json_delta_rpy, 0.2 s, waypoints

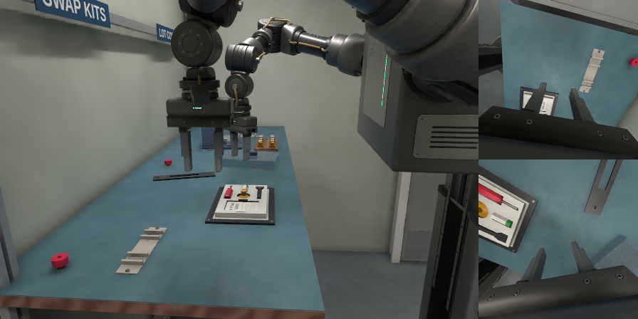R 463 -239 83, 0 1 -100, 73 -68 0, 50. L 460 181 173, 0 0 -100, 100 6 0, 45. Base. Camera 291 741 344, 17 -95 -27, -98 -17 -2

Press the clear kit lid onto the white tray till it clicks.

{"right": {"position": {"x": -1.3, "y": -77.2, "z": -4.2}, "rotation": {"roll": -0.5, "pitch": 0.0, "yaw": -21.0}}, "left": {"position": {"x": 0.3, "y": -0.3, "z": -0.1}}}
